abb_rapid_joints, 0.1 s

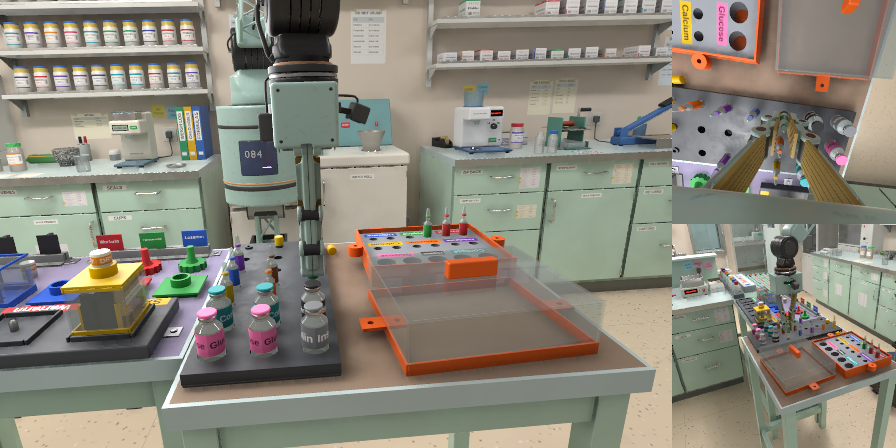R joints -9 64 69 0 46 -80, 998 147 86, 1 0 -100, 100 -1 1, 15. Torso joints 264. Base. Camera 1572 137 306, -96 8 -29, 9 100 -3
MoveAbsJ [-8.7,64.1,69.3,-0.3,46.2,-80.5], vmax, fine, tool0;
g_MoveTo 14.7;
Set_torso [263.7];
Set_base [0.0,0.0,0.0];

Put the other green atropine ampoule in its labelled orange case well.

MoveAbsJ [-9.9,60.8,72.1,-0.4,47.2,-79.3], vmax, fine, tool0;
g_MoveTo 11.0;
Set_base [0.1,-0.2,0.0];
